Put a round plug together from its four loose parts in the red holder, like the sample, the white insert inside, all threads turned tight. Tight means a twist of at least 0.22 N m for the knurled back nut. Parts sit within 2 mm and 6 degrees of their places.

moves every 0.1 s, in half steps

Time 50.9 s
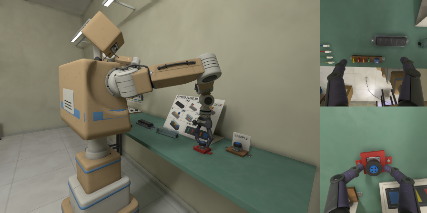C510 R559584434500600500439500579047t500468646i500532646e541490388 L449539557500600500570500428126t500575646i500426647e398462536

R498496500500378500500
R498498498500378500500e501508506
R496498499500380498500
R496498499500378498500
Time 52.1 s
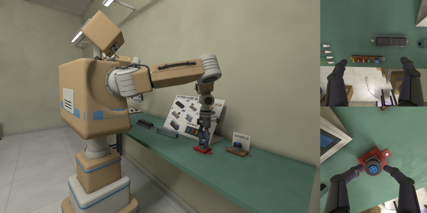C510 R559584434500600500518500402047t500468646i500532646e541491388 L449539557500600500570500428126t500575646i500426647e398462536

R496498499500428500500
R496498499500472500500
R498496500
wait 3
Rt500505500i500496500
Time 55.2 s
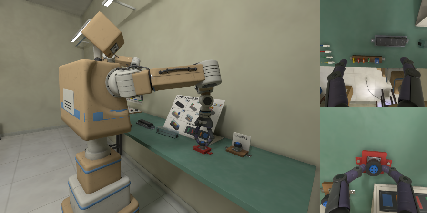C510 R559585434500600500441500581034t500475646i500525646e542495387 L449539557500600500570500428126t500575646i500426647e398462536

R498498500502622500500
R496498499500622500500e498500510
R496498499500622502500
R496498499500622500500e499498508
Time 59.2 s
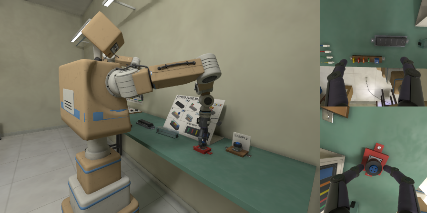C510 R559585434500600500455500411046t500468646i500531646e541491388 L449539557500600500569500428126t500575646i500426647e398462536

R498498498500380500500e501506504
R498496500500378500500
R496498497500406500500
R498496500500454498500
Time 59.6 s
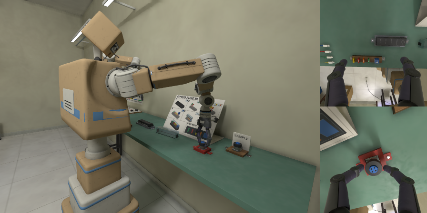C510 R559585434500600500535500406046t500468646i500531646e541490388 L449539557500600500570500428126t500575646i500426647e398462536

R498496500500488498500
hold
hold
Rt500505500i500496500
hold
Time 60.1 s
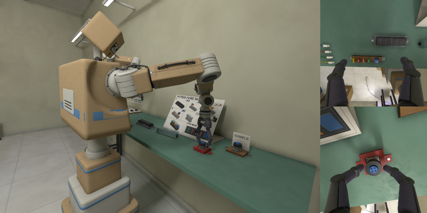C510 R559585434501600500540500408045t500469646i500531646e541490388 L449539557500600500570500428126t500575646i500426647e398462536

Ri500496500
Rt500504500i500496500
Rt500499500i500496500
Rt500501500i500499500
Rt500505498i500493498
Rt500512497i500486496
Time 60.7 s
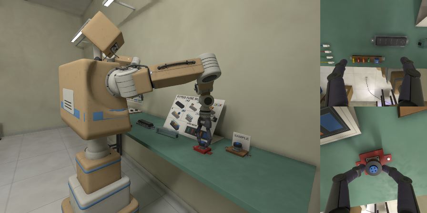C510 R559585434500600500540500408037t500473646i500526646e541490388 L449539557500600500570500428126t500575646i500426647e398462536

Rt500514496i500481494
hold
R496498499500526500500t500513496i500481494
R496498499500574500500
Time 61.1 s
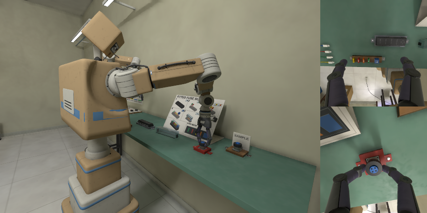C510 R559585434500600500538500407034t500475646i500526646e541490388 L449539557500600500570500428126t500575646i500426647e398462536

R498498498500608500500
R498498498500620500500
R496498499500620500500
R496500499500620500500
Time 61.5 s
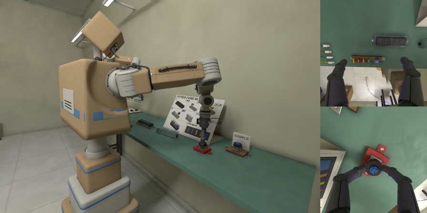C510 R559585434500600500452500412034t500475646i500525646e542494387 L449539557500600500570500428126t500575646i500426647e398462536

R496498497500622500500e501508504
R496498497500622500500
R496498499500620500500e498498510
R496498499500620500500
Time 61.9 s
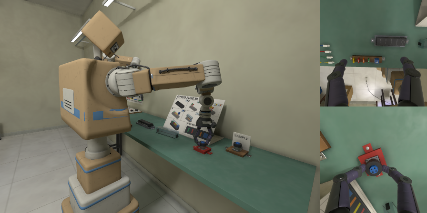C510 R559585434500600500401500483034t500475646i500525646e542495387 L449539557500600500570500428126t500575646i500426647e398462536

R496498499500620500500e501504506
R496498499500622500500e501498506
R496498499500620500500
R496498499500620500500e498500510
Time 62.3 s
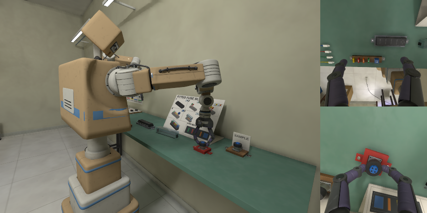C510 R559585434501600500424501565034t500475646i500525646e542496387 L449539557500600500570500428126t500575646i500426647e398462536

R498498500502624500500
R496498499502622500500e499500504
R496498499500622500500
R498498500500622502500e498496512
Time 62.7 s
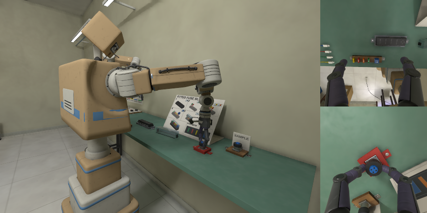C510 R559585434500600500505500600034t500475646i500525646e542496387 L449539557500600500570500428126t500575646i500426647e398462536

R498498500502620500500
R496498499500620500500e502502502
R496498499500622500500e501502506
R498498500500622500500
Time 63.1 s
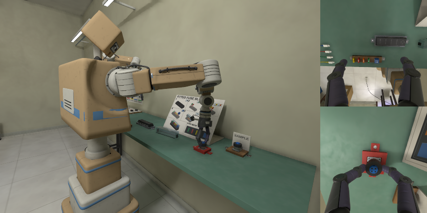C510 R559585434500600500581500559034t500475645i500525646e542495387 L449539557500600500570500428126t500575646i500426647e398462536

R498498500500594500500
R498498500500546500500
hold
hold
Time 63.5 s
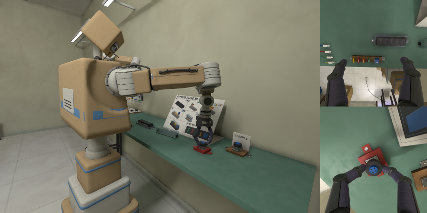C510 R559585434500600500598500519034t500475645i500525646e542497387 L449539557500600500570500428126t500575646i500426647e398462536

Rt500510497i500486496
Rt500503499i500495499
Rt500499500i500501500
Rt500497500i500503500
Rt500496500i500504500
hold
Rt500498500
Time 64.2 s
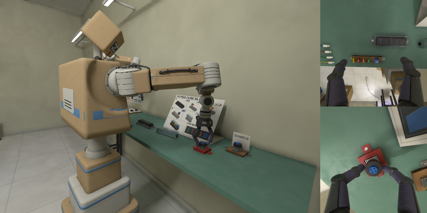C510 R559585434500600500598500520043t500470646i500530646e542497387 L449539557500600500570500428126t500575646i500426647e398462536

R496496499t500498500i500502500
R496496499500492500500
R496496499500450500500i500501501e499488506
R498496500500406498500
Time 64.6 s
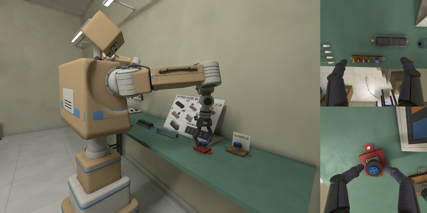C510 R559585434500600500590500544047t500468646i500531646e542496387 L449539557500600500570500428126t500575646i500426647e398462536

R498496498500384498500
R496496497500380500500e496482512
R496496499500376500500
R498496500500378500500
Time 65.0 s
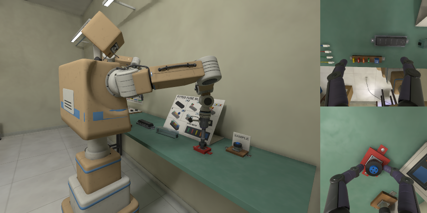C510 R559585434500600500523500597047t500468646i500531647e542492387 L449539557500600500570500428126t500575646i500426647e398462536

R498496500500380500500
R498498500500380500500
R496498499500380500500e501506506
R498496500500382500500
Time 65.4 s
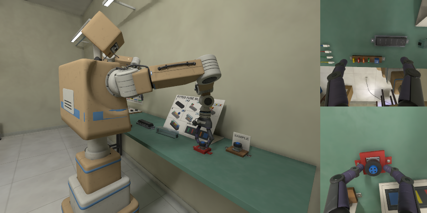C510 R559585434500600500439500579047t500468646i500531647e541491388 L449539557500600500570500428126t500575646i500426647e398462536

R498496498500380500500e501506506
R496496499500380498500
R496498499500378498500e499500504
R498496500500380498500
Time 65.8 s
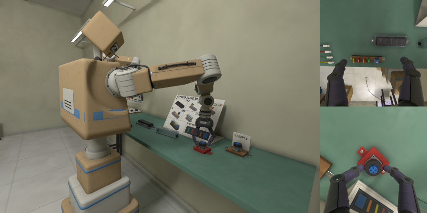C510 R559585434500600500400500502047t500468646i500531647e541491388 L449539557500600500569500428126t500575646i500426647e398462536

R498496498500378500500e499502506
R498494500500380500500
R496498499500378500500e501506506
R496496499500378498500
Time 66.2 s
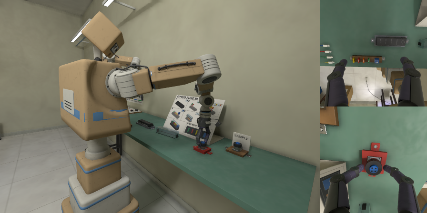C510 R559585434500600500435500424047t500468646i500531647e541491388 L449539557500600500570500428126t500575646i500426647e398462536

R498498498500380498500e501506504
R498496500500376500500
R498496500500380500500e501506506
R498496500500378498500
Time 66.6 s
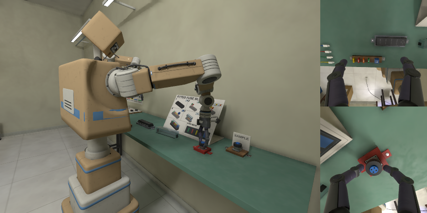C510 R559585434500600500519500402047t500468646i500531647e541491388 L449539557500600500570500428126t500575646i500426647e398462536

R496498497500378498500e499502504
R496496499500388500500
R498496500500428500500
hold
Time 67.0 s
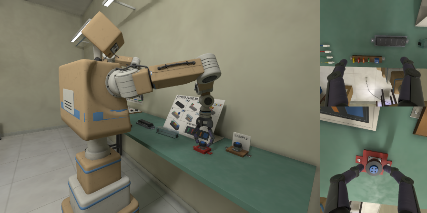C510 R559585434500600500575500434047t500468646i500531647e541490388 L449539557500600500569500428126t500575646i500426647e398462536

R498498498500496500500
hold
hold
Rt500505501i500494500
Rt500501500i500496499
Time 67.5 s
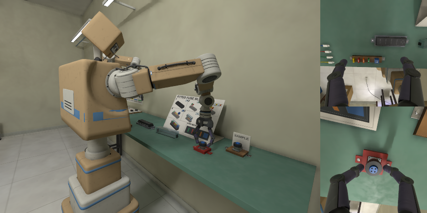C510 R559585434500600500575500434045t500469646i500530647e541490388 L449539557500600500570500428126t500575646i500426647e398462536

Rt500510498i500484496
Rt500505500i500495500
Rt500500501i500500501
Rt500509497i500486496
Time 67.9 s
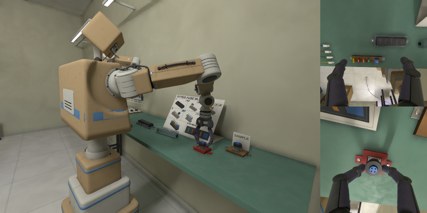C510 R559585434500600500575500434037t500473646i500526647e541490388 L449539557500600500570500428126t500575646i500426647e398462536

Rt500518493i500472488
Rt500524490i500464483
R496496499500508500500t500523491
R496498499500550500500t500524491i500465484
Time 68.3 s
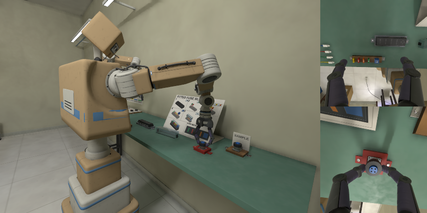C510 R559585434500600500574500432033t500475645i500524646e541490388 L449539557500600500570500428126t500575646i500426647e398462536

R496500499500594500500
R496498499500614500500
R496498499500620500500
R496498499500620500500
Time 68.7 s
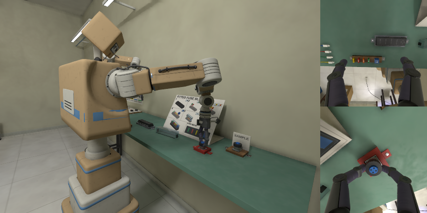C510 R559585434500600500495500400033t500475645i500524646e542494387 L449539557500600500570500428126t500575646i500426647e398462536

R498498500500624500500e501510508
R496498499500622500500
R496498499500622500500e499500508
R498498498500620500500
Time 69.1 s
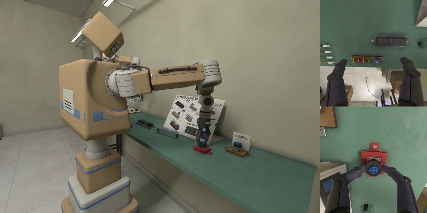C510 R559585434500600501425501434033t500475645i500524646e542495386 L449539557500600500570500428126t500575646i500426647e398462536

R498498498500620500500e501504506
R496498499500620500500e501500508
R496498499500622500500
R496498497500622502500e498500510
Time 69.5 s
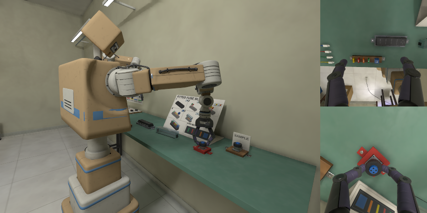C510 R559585434501600500404500528033t500475645i500524646e542496386 L449539557500600500570500428126t500575646i500426647e398462536

R498498498500624502500
R496498497500620500500e499498508
R496498497500624500500
R496498499500620500500e498498510
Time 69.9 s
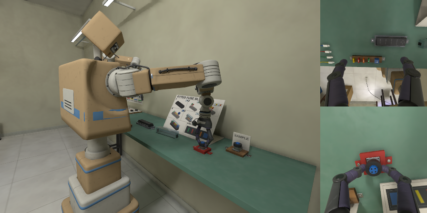C510 R559585434500600500450500587033t500475645i500524646e542496387 L449539557500600500570500428126t500575646i500426647e398462536

R498500500500618500500
R498498498500592500500
R496498497502572500500e499502504
R496498497500558500500
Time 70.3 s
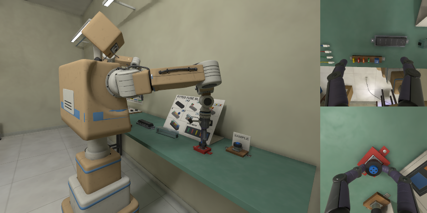C510 R559586434500600500523500597033t500475645i500524646e542496386 L449539557500600500570500428126t500575646i500426647e398462536

R496498497500554500500e499494508
R496498499500556500500
R496498499500552500500
R496498497500534500500
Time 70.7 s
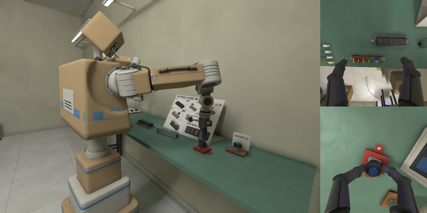C510 R559586434500600500556500583033t500475645i500524646e542496387 L449539557500600500570500428126t500575646i500426647e398462536

hold
R501498496500504500500
hold
Rt500517494i500473489
Rt500506499i500490498
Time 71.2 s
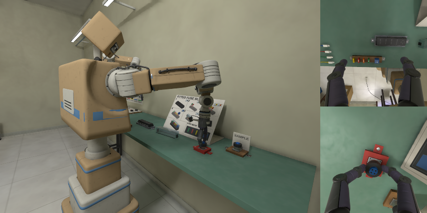C510 R559586434500600500558500581033t500475645i500524646e542496387 L449539557500600500570500428126t500575646i500426647e398462536

Rt500499500i500501500
Rt500497500i500503500
Rt500495500i500504500
Rt500482500i500517500
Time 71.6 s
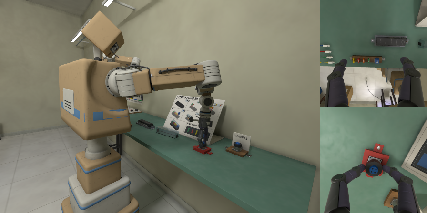C510 R559586434500600500559500581042t500470646i500529646e542496387 L449539557500600500569500428126t500575646i500426647e398462536

Rt500484500i500517500
Rt500490500i500512500
Ri500504500
hold
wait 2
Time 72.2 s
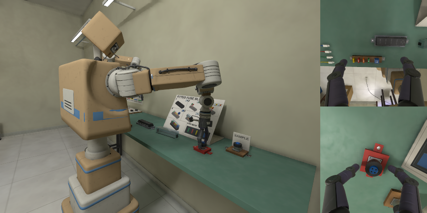C510 R559586434500600500559500581070t500457646i500543646e542496387 L449539557500600500570500428126t500575646i500426647e398462536

R496488497
R487450490e496466489
R479412480e489438478
R472406475e484432471
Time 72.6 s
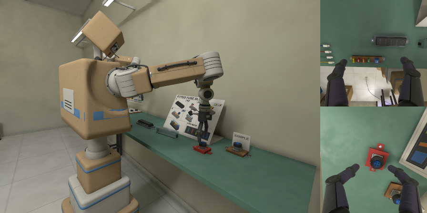C510 R557576432500600500559499581070t500457646i500543646e541489383 L449539557500600500570500428126t500575646i500426647e398462536

R472430475e485448477
R480458485e490468488
hold
hold
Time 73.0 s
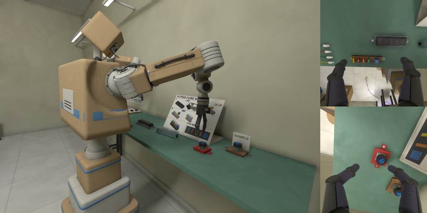C510 R554567429500600500559500581070t500457646i500543646e539482379 L449539557500600500570500428126t500575646i500426647e398462536

hold
R496496497
hold
hold
R498498500
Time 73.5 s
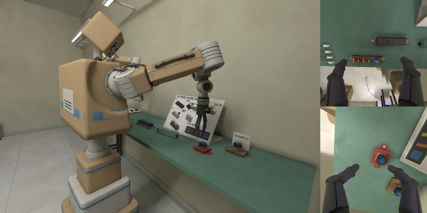C510 R554567428500600500559500581070t500457646i500543646e539482379 L449539557500600500570500428126t500575646i500426647e398462536

hold
hold
hold
hold
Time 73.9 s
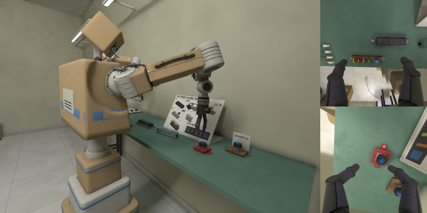C510 R554567428500600500559500581070t500457646i500543646e539482379 L449539557500600500570500428126t500575646i500426647e398462536

hold
hold
hold
hold
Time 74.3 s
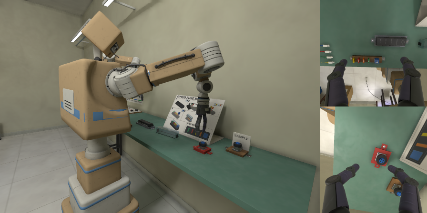C510 R554567428500600500559500581070t500457646i500543646e539482379 L449539557500600500570500428126t500575646i500426647e398462536

done
